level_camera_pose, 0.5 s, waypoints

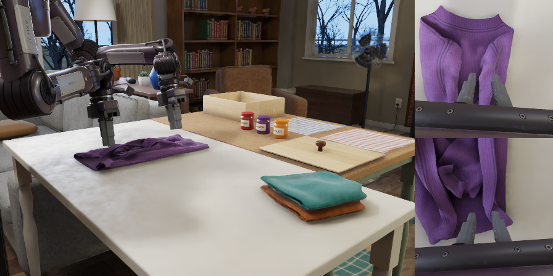R -292 300 1086, 12 98 -15, 61 -19 -77, 26. L -105 287 1248, 16 97 -19, 60 -25 -76, 26. Base. Camera 367, 0 26 97, 100 0 0
R427575521512598485561481423026 L474572562516597481560475424026 B500500500

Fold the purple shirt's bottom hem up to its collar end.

R427571521507599492562489422026 L472569563509599487562484423026
